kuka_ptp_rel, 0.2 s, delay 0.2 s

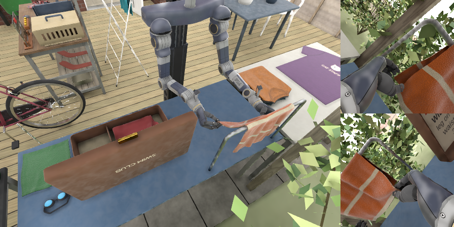R joints -4 15 2 95 12 -31 80, 639 -123 1009, 68 72 -14, 71 -69 -14, 0, tips 15 41 125, 21 52 126, 4 50 125, -12 47 122, -28 49 110. L joints 17 31 -27 62 49 0 54, 738 157 980, 72 -69 0, -69 -72 0, 36, tips 15 -21 124, 21 -72 126, 4 -72 126, -13 -73 122, -28 -75 109. Torso joints 595. Base. Camera 1014 -620 1806, -54 29 -79, 44 90 2

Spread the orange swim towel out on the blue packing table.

R: PTP_REL {A1 0.17, A2 0.08, A3 0.09, A4 1.18, A5 0.13, A6 -1.85, A7 0.00}
R: GRIP(0.3)
L: GRIP(35.3)
